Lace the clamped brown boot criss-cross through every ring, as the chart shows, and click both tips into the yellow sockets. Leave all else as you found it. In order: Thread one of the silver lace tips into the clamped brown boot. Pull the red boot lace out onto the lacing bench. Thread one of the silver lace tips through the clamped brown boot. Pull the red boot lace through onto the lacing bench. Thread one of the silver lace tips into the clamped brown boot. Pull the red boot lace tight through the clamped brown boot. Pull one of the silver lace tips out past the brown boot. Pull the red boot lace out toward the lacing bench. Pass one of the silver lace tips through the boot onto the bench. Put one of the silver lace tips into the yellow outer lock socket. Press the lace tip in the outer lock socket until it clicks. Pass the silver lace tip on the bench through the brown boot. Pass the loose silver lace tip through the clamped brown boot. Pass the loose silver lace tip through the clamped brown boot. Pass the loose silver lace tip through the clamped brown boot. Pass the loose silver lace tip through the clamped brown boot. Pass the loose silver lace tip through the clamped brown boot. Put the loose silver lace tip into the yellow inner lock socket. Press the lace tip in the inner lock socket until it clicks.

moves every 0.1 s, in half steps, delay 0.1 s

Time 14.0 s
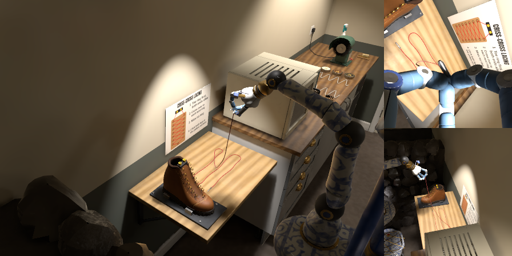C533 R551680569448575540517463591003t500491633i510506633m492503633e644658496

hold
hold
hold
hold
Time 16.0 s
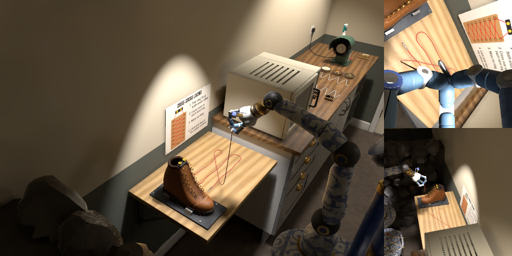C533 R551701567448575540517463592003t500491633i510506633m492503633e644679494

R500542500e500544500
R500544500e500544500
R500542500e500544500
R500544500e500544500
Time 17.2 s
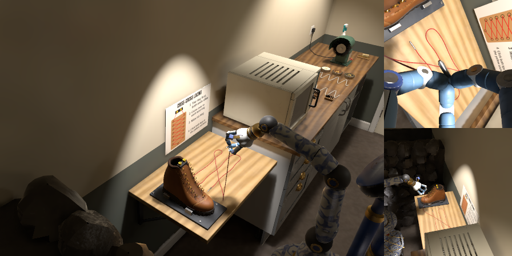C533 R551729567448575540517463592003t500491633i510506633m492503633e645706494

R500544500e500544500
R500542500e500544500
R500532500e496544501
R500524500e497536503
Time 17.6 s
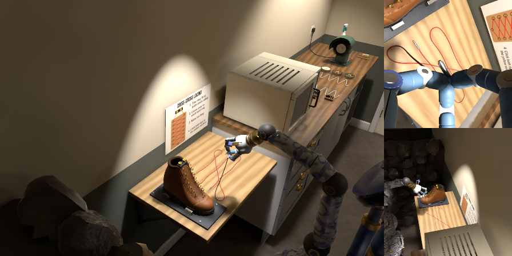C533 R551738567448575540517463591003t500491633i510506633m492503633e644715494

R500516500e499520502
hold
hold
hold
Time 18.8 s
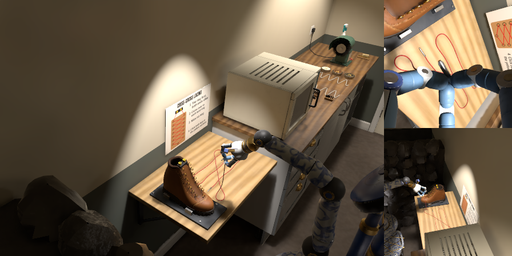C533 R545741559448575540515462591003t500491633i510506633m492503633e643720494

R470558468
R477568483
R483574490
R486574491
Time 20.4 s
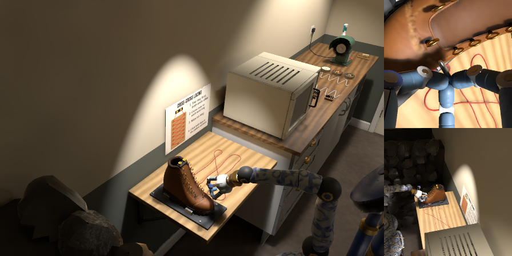C533 R533780549447575539513462591003t500492633i510507633m492502633e640720494

Rt500506496i491494494m508498494
hold
Rm508498494
hold
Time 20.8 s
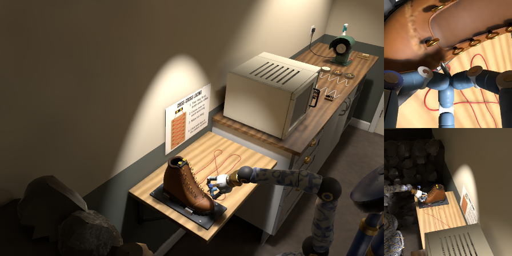C533 R533780549447575539513462591002t500492633i509507633m492502632e640720494

hold
R498502500503500493500
R494504501505502485500
R488508503506506474500
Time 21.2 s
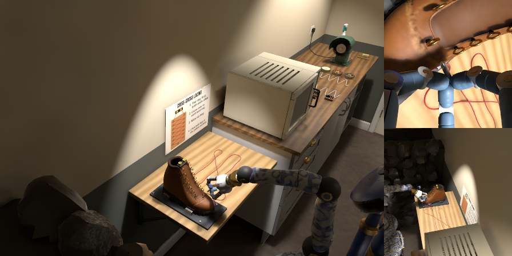C533 R533780549450576540512460591002t500492633i509507633m492502632e640720494

R489512505509506467500
R489510505508506472500
R492506502506504480500
hold
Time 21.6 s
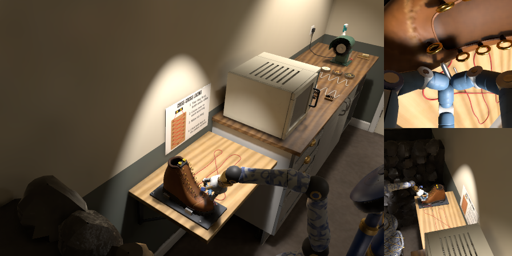C533 R531783550467583546507454588002t500492633i509507633m492502632e630722497

hold
hold
hold
hold
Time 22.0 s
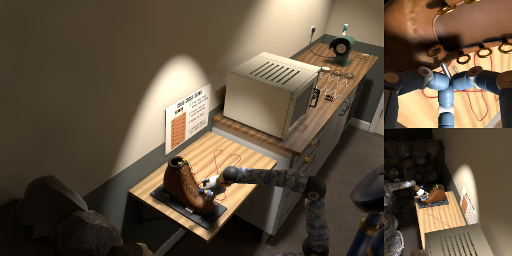C533 R531783549469583547506453588002t500492633i509507633m492502632e627723497

hold
hold
hold
hold
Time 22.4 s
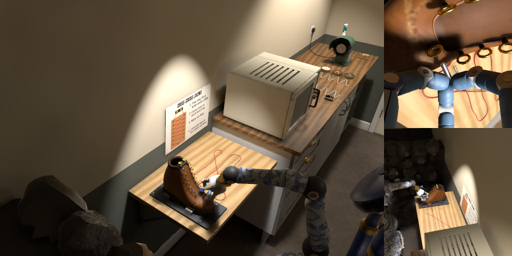C533 R531783550469583547506453588002t500492633i509507633m492502632e627723497

R500500500500500498500
R498504499501496498500
R495506495501494498500
R491502490500494498500
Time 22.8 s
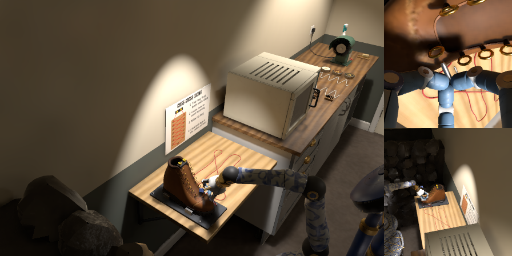C533 R531783549469583547504452588002t500492633i509507633m492502632e627723497

R491500488
R491500486
R489500486
R489500486
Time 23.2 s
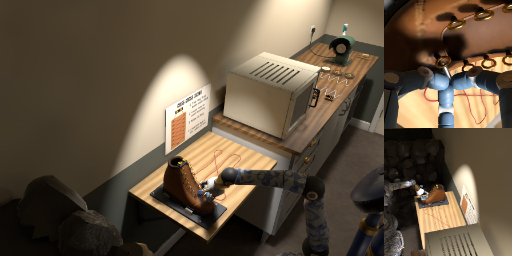C533 R529784547469584546502453588002t500492633i509507633m492502632e626723497

R488498484i491492494m509497494
Rt500506495i491490493m510497493
R495500495t500506496i493490494m509498494
Rt500506496i494490494
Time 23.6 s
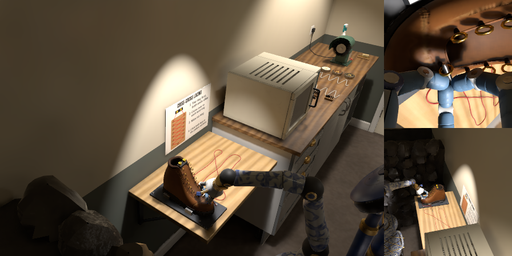C533 R527784545469583546502453588002t500492633i507509633m492501632e625723497

hold
hold
R500500498
hold
R498500499
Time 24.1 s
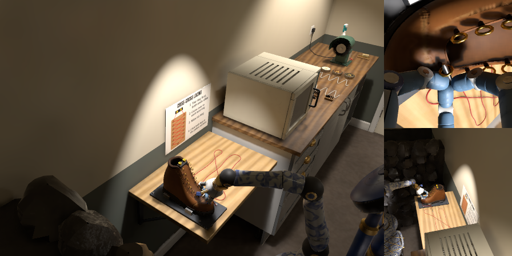C533 R527784544469583546502453588002t500492633i507509633m492501632e625723497

hold
hold
R500502500495500503500t500507495i493490493
R500502500488498509500i492490493m509498493
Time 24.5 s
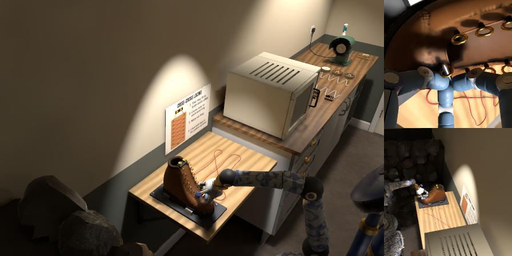C533 R527784544469583546502453588002t500492633i507509633m492501632e625723497

R500504502475498518500m510498493
R500506500467496524500
R500506502471496523500
R500504500481498517500
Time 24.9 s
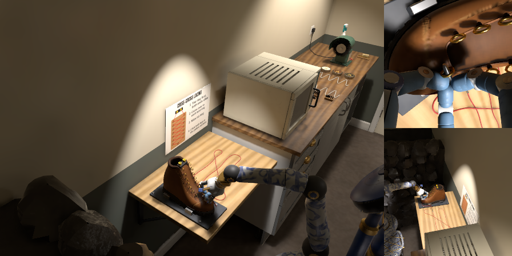C533 R527784544459586532505467594002t500493632i507509633m492501632e629722498

R500502500489500507500
Ri492489492
R498500500
Rt500507495i491489492m511497493
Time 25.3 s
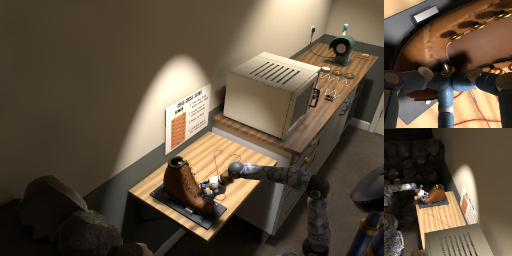C533 R527785544453585523507477597002t500493632i507509633m492501632e630722498

Rt500506496i492492494m509498494
Rt500502499i497497498m503499498
Rt500499500i501500500m499500500
Rt500498500i501501500m499501500
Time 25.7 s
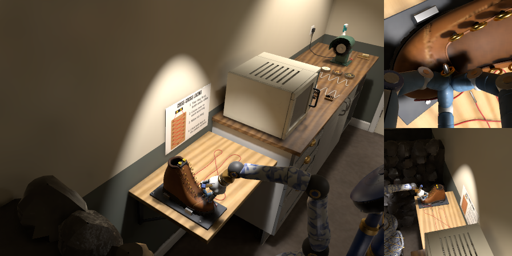C533 R527785544453585523507477597002t500492633i507509633m492501632e630722498

Rt500498500i502501500m498501500
Rt500497500i503501500m498501500
Rt500493500i505502500m495503500
Rt500492501i504499500m496504500
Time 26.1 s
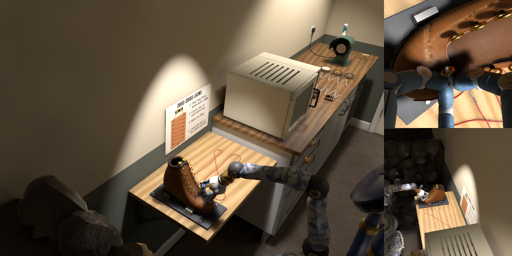C533 R527785544453585523507477597006t500491632i509510633m490503633e630722498

Rt500492501i503498500
Rt500494501m499503500
Ri501498500
Rt500500501
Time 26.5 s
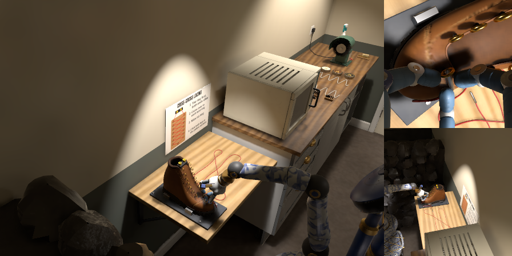C533 R526785544453585523507477597016t500482632i513509633m487506632e630722498

Rt500503500m500501500
hold
hold
Rt500502500
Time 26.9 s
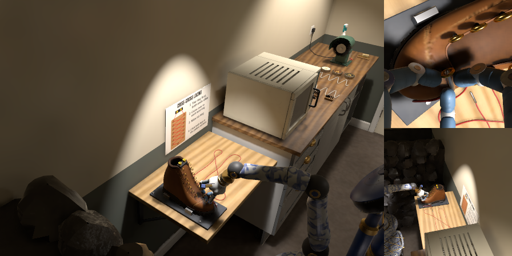C533 R526785544453585523507477597015t500484633i513508633m487507632e630722498

R500498500
R506490499
R511482495499500502500
R514478497493506506500t500501499
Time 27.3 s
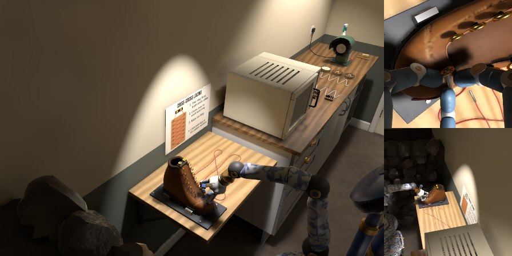C533 R527784544453585523507477597014t500485633i513508633m487507632e631722498

R513480501485514508500
R512480506472526513500t500499500
R514480507461536519500t500499500
R514480509457540520500
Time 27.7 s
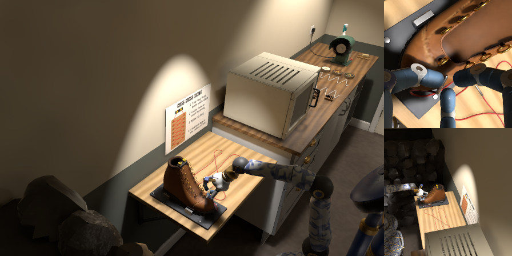C533 R530779544449584518521492597014t500485632i513508633m487507632e634721497

R514480509459538518500
R510486508468528514500
R508492506479518509500
R503496503491508504500
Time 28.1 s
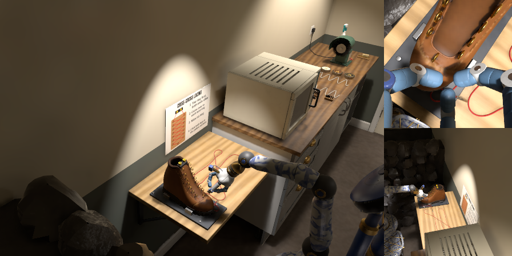C533 R532776545443582509543520588015t500485632i513508633m487507632e637721497

R500498500496502501500
hold
R500500500
hold
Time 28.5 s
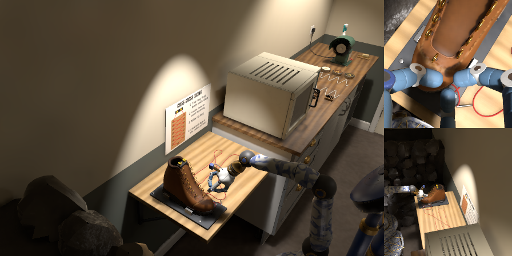C533 R532776545442581508544523587015t500485632i513508633m487507632e637721497

Rt500504504i497498501m504498501
Ri499499502m502499502
Rt500509497m501500502
Rt500510495i501501503m498501503
Rt500510495i502501503
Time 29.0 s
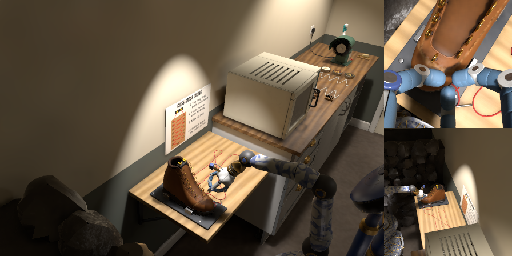C533 R532776545442581508544523587009t500489635i512507635m489507634e637721497

Rt500510494m498501502
Rt500509494i502501503m498501503
Rt500509493i502501502
Rt500509493i502501502m498501502
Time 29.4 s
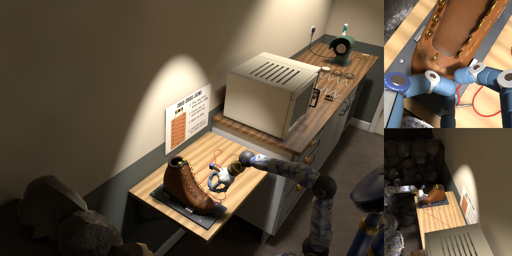C533 R532776545442581508544523587007t500502627i514508638m487508637e637721497

Rt500508492i502501502m498501502
Rt500508492i502501502m498501502
Rt500508492i502501502m498501502
Rt500507492i502501502m498501502
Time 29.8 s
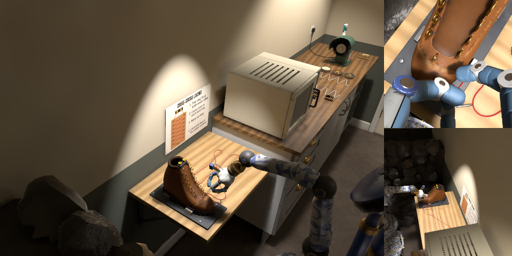C533 R532776545442581508544523587017t500512618i516509640m484509640e637721497

Rt500507492i496498501m504498501
Rt500507491i496498501m504498501
Rt500506491
Rt500506492i496498501m504498501
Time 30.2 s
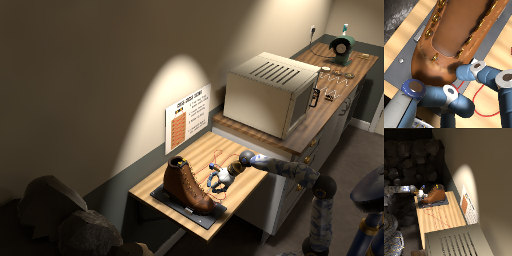C533 R532776545442581508544523587021t500521609i515509642m485508641e637721497

Rt500505494i496498500m504498500
Rt500503497i496498500m504498500
Rt500502500i496498501m504498501
Rt500501502i497498501m503498501
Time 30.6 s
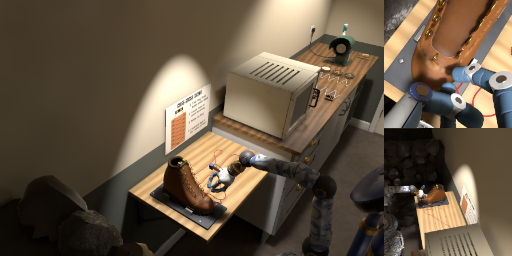C533 R532776545442581508544523587019t500527600i511506643m490506642e637721497

Rt500501501i499499501m501499501
Rt500499499i501500502m499500502
Rt500499499i502501502m498501502
Rm498501502
Rt500499498i502501501m498501502
R502498501t500500498i501501501
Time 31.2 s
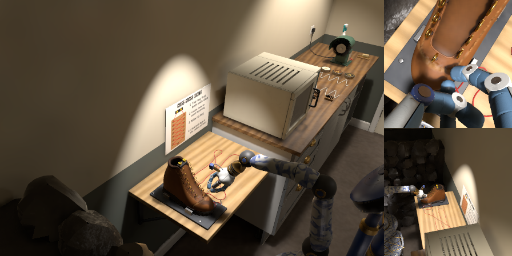C533 R532776545442581508544523587018t500527601i511506646m490506645e637721497

R506490507t500500499
R511482514
R518474523502496500500t500501501
R518472526505490497500t500501502
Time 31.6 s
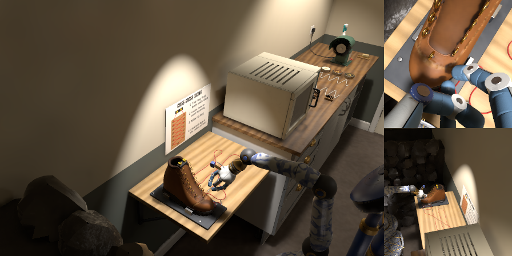C533 R534773547442581508544523587020t500527599i512507647m489507646e637721497

R515480521513478493500
R509494512520464489500t500499498
R508504506527448485500t500499498
R508508506535434484500t500499498
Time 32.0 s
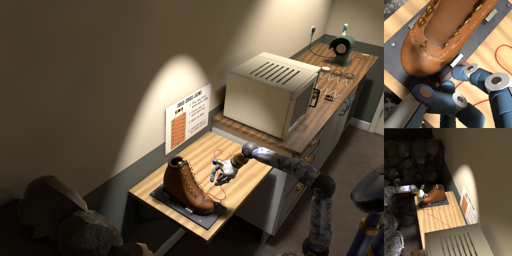C533 R537770551446584506527511596021t500528600i512507647m489507646e636721499

R510510506539420481500
R510510508539412481500
R509510510537408481500
R508510508535406484500t500500501
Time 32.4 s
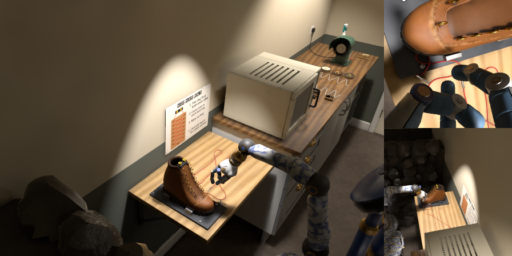C533 R539772552455589501470484594020t500527599i512507647m489507646e632722502

R510512508533406484500t500501502
R510512508529404485500t500501502
R511512510525402486500
R508510508524402488500t500500498
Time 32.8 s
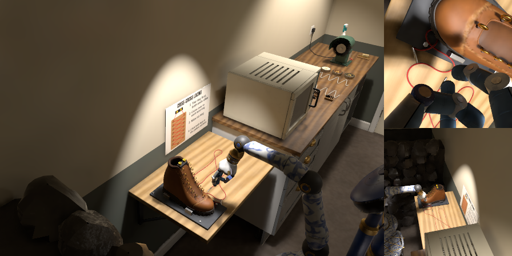C533 R541775554466594495417473548021t500528601i512507647m489507646e627724507

R510510508521402491500t500499498
R510510508519400492500t500499498
R509512510515398492500
R508512508511398495500
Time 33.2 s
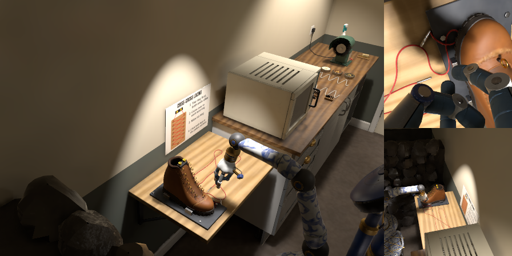C533 R544777555478597489406476477020t500527599i512507647m489507646e622727513

R510512508507400496500t500500501
R510510508506400499500
R508512508504402499500t500501502
R508512508500408500500t500501502
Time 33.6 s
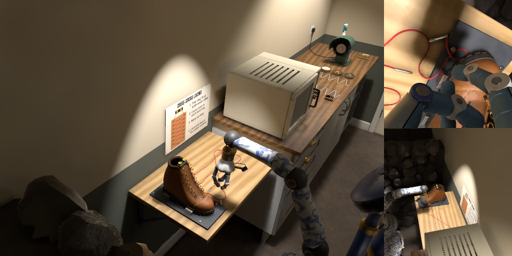C533 R546779557490598483444480419020t500527599i512507647m489507646e617731519

R507514504498424500500
R507518504499440502500t500499498
R505534503499460502500t500499498
R502550501498476500500t500499498
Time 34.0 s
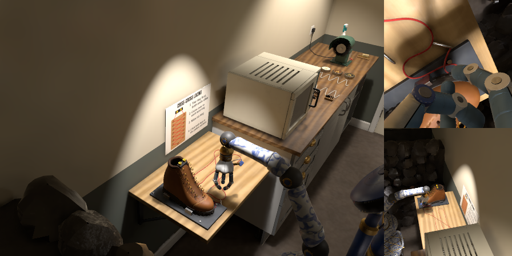C533 R547783558498598480491480402021t500528600i512507647m489507646e614735524

R500560500498488500500
R500560500
R500550500t500500501
R500536500
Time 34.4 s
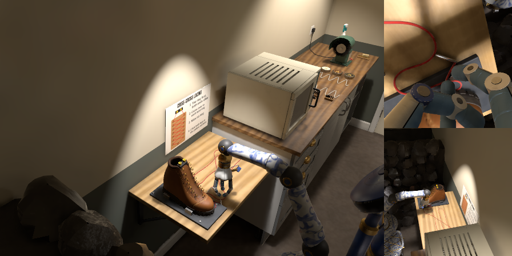C533 R548795558500598479499479402020t500527599i512507647m489507646e614735526

R500518500t500501502
Rt500501502
hold
Rt500500498
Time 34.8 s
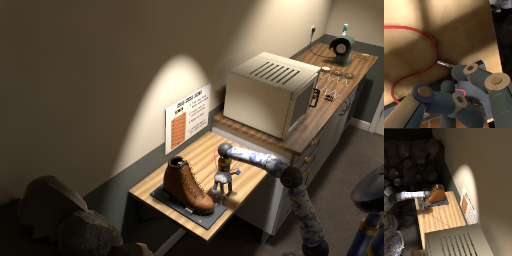C533 R548799558500598479499479402021t500528601i512507647m489507646e615735526

Rt500499498i502501500m498501500
Rt500499498
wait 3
Rt500500501
Rt500501502
Rt500501502
Rt500501502
Rt500500502
hold
Rt500500501
hold
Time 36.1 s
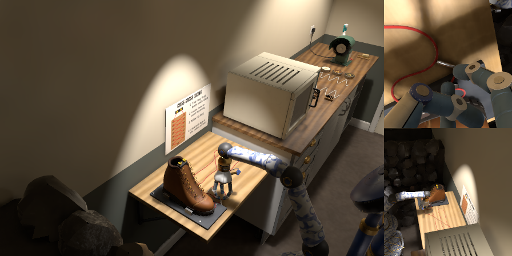C533 R548799558500598479499479402024t500528602i514508647m487508646e615735526

R500502500
R500508500500498500500t500500499
R500514500502494500500
R500520498502492500500
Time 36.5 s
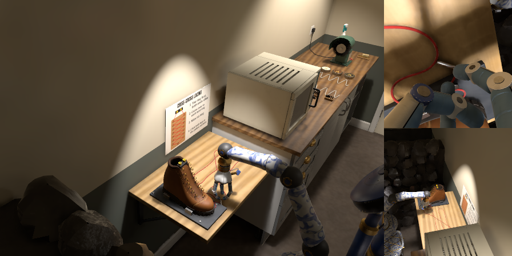C533 R548799558500598479499479402024t500528602i514508647m487508646e615735526

R500524498500492500500
R500524500t500500501
R500518500
R500508500
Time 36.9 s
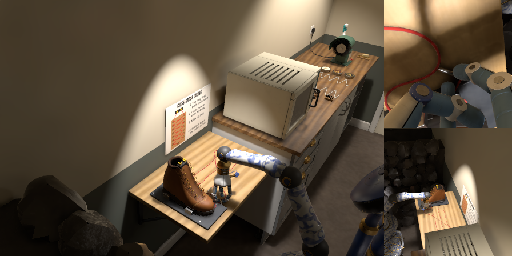C533 R547804558501598479504479402024t500528602i514508647m487508646e614735526

Rm499501501
Rm497502502
Rm496503503
Rm495504503
R500504500m494505503
R500506498m493505503
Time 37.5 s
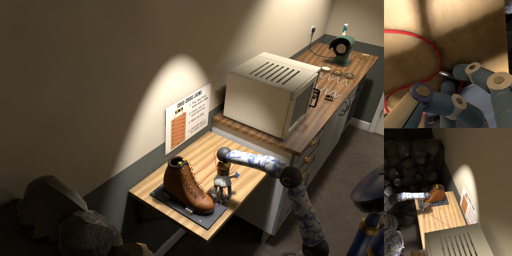C533 R548805558501598479504479402023t500528603i514508647m488507647e614735526

R500500500t500500499m492505503
R498498499t500500498m491505503
R498500499m491505502
Rm492504502
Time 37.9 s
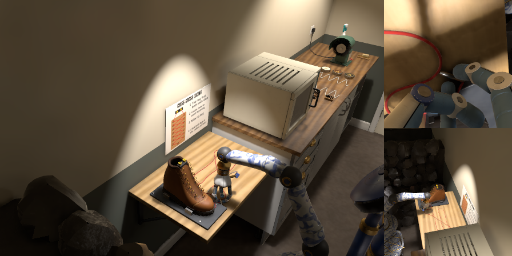C533 R548805559501598479504479402024t500528602i514508647m487508647e614735526

Rt500500501m492504501
Rm493503502
hold
R498500500t500500501m495503503
R497500503m496502503
R497500505m498501502
R497500507m499500502
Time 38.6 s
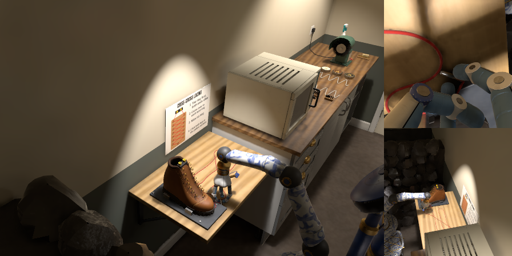C533 R548805559501598479504479402025t500528602i514508647m486509647e614736527

Rm500499501
Rm502498500
R500500500m503497498
Rm503497497
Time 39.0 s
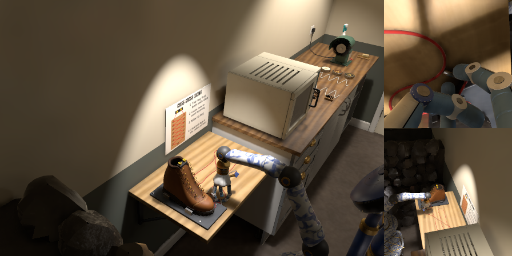C533 R547805560501598479504479402025t500528603i514508647m485508648e614736527

Rm502499498
R500502500m500501499
R500504500m499502501
R500504500m498501501
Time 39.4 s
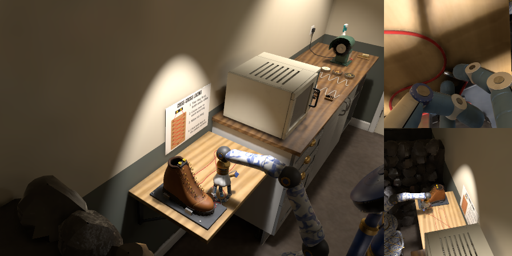C533 R547805560501598479504479402022t500528603i514508647m488506646e614736527

R500500500
Rm498501501
Ri500499501m497502502
Rm496503502
Rt500500499m495503502
Rt500500498m495503502
Ri495497499m500499501
